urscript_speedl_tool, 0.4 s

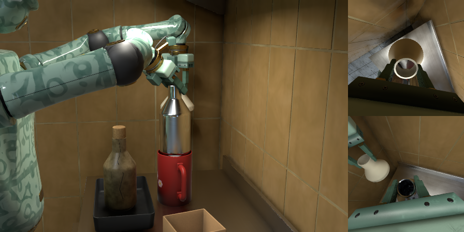R 13 169 1172, 56 67 49, 65 0 -76, 42. L 13 189 1361, 0 100 0, 84 0 -55, 53. Base. Camera 534, 0 21 98, 100 -1 0

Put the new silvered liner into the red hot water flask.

speedl(in_tool([-0.107, -0.001, 0.098, 0.00, 0.00, 0.00]), a=5) # right
rq_move(177) # right
speedl(in_tool([0.000, 0.000, 0.000, 0.00, 0.00, 0.00]), a=5) # left
rq_move(155) # left
set_base([0.000, 0.000, 0.000])
